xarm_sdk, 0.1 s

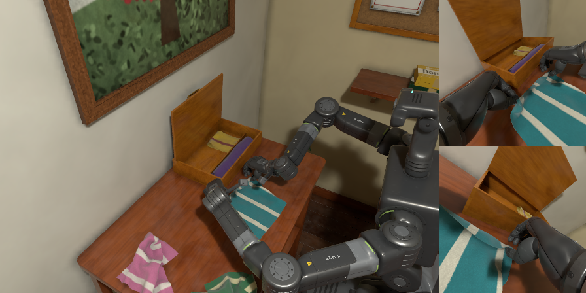R 599 -56 21, 31 -12 -94, 89 -32 33, 13, tips 15 33 124, 21 61 125, 4 61 125, -13 62 122, -28 64 109. L 615 137 75, -14 -45 -88, -80 58 -17, 0, tips 10 -43 125, 19 -47 124, 3 -50 128, -12 -47 122, -28 -49 109. Camera 237 894 982, 37 -69 -62, -88 -47 0
right.set_servo_cartesian([599.1, -56.1, 21.4, 160.5, 0.2, 70.1])
right.set_gripper_position(117)
right.move_thumb(15.4, 32.6, 123.9)
right.move_index(21.1, 60.9, 125.2)
right.move_middle(3.9, 60.8, 125.1)
right.move_ring(-12.7, 61.5, 121.7)
right.move_little(-27.8, 64.0, 109.0)
left.set_servo_cartesian([614.5, 137.0, 75.1, -169.2, -25.9, -130.6])
left.set_gripper_position(0)
left.move_thumb(9.9, -43.4, 124.6)
left.move_index(18.9, -47.1, 124.4)
left.move_middle(3.3, -50.3, 127.5)
left.move_ring(-12.2, -47.0, 121.9)
left.move_little(-27.6, -48.7, 109.3)

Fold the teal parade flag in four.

right.set_servo_cartesian([598.7, -56.4, 19.9, 164.7, 0.0, 70.6])
right.set_gripper_position(122)
right.move_thumb(15.5, 33.0, 124.1)
right.move_index(21.0, 60.7, 125.1)
right.move_middle(3.9, 61.1, 125.1)
right.move_ring(-12.7, 61.6, 121.7)
right.move_little(-27.8, 64.1, 109.0)
left.set_servo_cartesian([614.5, 136.9, 75.3, -169.2, -26.0, -130.6])
left.set_gripper_position(2)
left.move_thumb(17.7, -67.8, 114.6)
left.move_index(19.6, -35.1, 118.6)
left.move_middle(4.7, -40.6, 122.4)
left.move_little(-27.0, -49.0, 109.2)
